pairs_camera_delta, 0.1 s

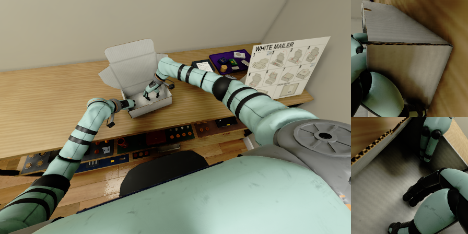R -132 -114 684, -2 47 88, -94 28 -17, 36, tips 13 15 105, 17 63 106, 4 64 105. L -251 -67 655, -24 -8 97, -91 36 -20, 4, tips 8 -18 104, 18 -34 102, 5 -35 104. Base. Head -17 58. Camera 1417, 2 -47 -88

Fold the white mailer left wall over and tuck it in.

R: position x=+2 y=+3 z=+8 rotation rx=+0.1 ry=+0.7 rz=-0.8 grip=+2 thumb thumb_x=+0 thumb_y=+0 thumb_z=+0 index index_x=+1 index_y=+1 index_z=+0 middle middle_x=+0 middle_y=+2 middle_z=+0 | L: position x=+0 y=+5 z=+14 rotation rx=+1.0 ry=-1.2 rz=-0.1 grip=-4 thumb thumb_x=+5 thumb_y=-17 thumb_z=-3 index index_x=-2 index_y=+6 index_z=-3 middle middle_x=-1 middle_y=+3 middle_z=-2 | base forward=+0 left=+0 turn_left=+0.0
